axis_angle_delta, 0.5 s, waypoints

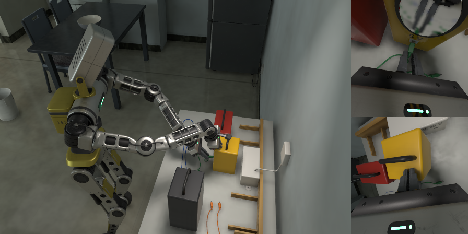R 683 -59 187, 37 30 -88, -11 -92 -37, 4. L 624 -12 49, 65 -9 -75, -13 -99 0, 12. Base. Camera 516 -1072 1274, -4 75 -66, 100 3 -3

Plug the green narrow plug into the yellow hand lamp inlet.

right position: 0.3 0.2 -1.5; rotation: 0.64 0.75 -0.14 0.3; gripper: 0.7
left position: 0.1 -0.1 -0.3; rotation: -0.74 -0.61 -0.28 0.1; gripper: 0.0
base: 0.0 0.0 0.0
